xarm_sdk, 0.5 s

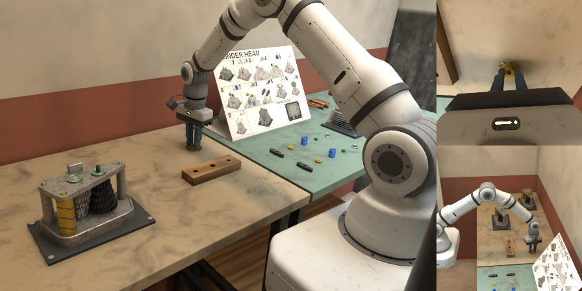R 684 23 21, 0 0 -100, 97 24 0, 21. Base. Camera -183 575 496, 73 -54 -42, -58 -81 6
arm.set_servo_cartesian([683.6, 23.2, 21.4, -179.9, -0.3, 104.1])
arm.set_gripper_position(164)
base.move(0.0, 0.0, 0.0)

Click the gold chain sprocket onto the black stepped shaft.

arm.set_servo_cartesian([652.0, 77.9, 73.5, -180.1, -0.2, 102.0])
arm.set_gripper_position(88)
